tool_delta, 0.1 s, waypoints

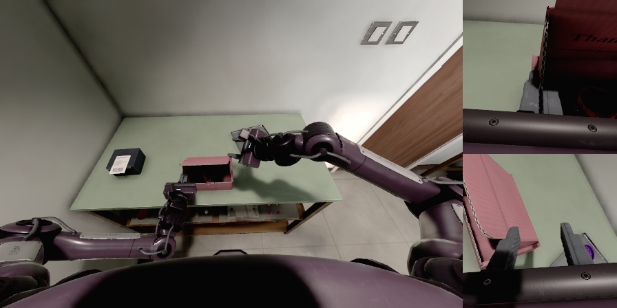R 9 420 355, -60 60 54, 28 -47 84, 48. L -193 565 341, -2 19 98, 100 3 1, 2. Base. Head -2 52. Camera 653, 0 79 61, 100 0 0

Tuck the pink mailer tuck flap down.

R530487520518496482500 L499499500500500499498 E503501
